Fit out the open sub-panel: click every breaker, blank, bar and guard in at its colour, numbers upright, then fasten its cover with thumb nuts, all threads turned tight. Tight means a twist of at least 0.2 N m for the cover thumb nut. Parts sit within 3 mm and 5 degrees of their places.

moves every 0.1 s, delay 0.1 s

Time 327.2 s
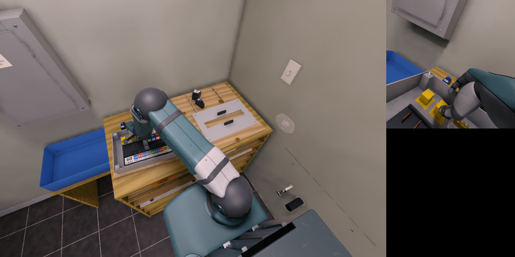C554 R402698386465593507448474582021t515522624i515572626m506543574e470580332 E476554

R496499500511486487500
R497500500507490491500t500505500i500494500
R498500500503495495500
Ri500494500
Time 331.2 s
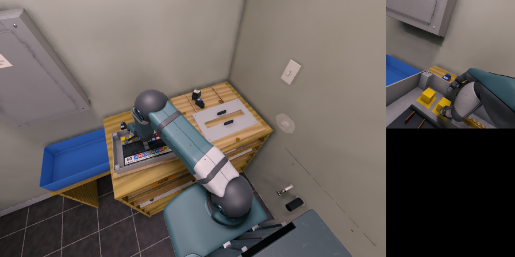C554 R403700386453588503462477590024t512520624i520574626m506544573e470583333 E476554

Rt501501500i498499500
Ri498499500
Rt501501500i498499500
hold
Rt501501500
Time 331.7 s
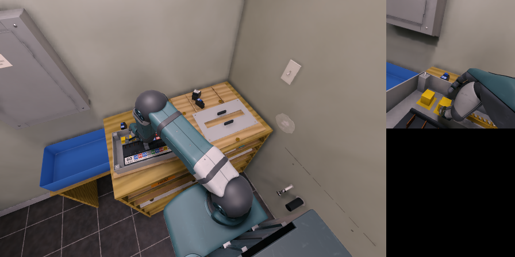C554 R403701386449586502468479592023t514520624i516573625m506544574e470584333 E476554

Ri499499500
R501504500t501501500
R501509500
R500511500
R500510500
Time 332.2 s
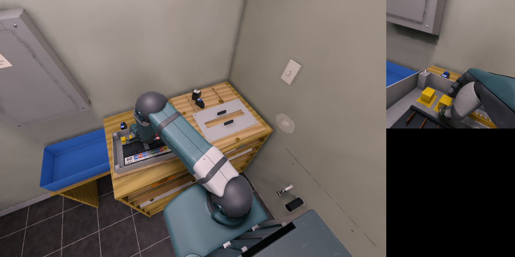C554 R403703386449586502468479592022t515521624i515572625m506544574e469585334 E476554

R500506500
hold
hold
Rt500504500i500495500
hold
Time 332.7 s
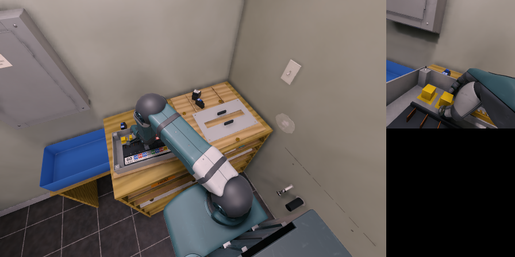C554 R403705386449586502468479592022t515521624i515572625m506544574e469588334 E476554

Rt500504500i500495500
Rt500504500i500495500
Ri500495500
Rt500503500i500499500
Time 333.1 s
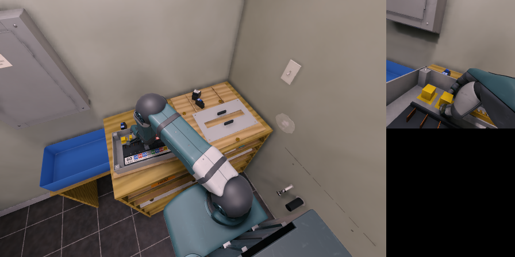C554 R403705386449586502468479592015t515526624i515567626m506544574e469588334 E476554

Rt500504500
Rt499500500i500496499
Rt500504499i501491498m500500499
Rt501508498i502486497m500500497
Rt501511497i502485496
Rm500500497
Rm500500497
Rm500500497
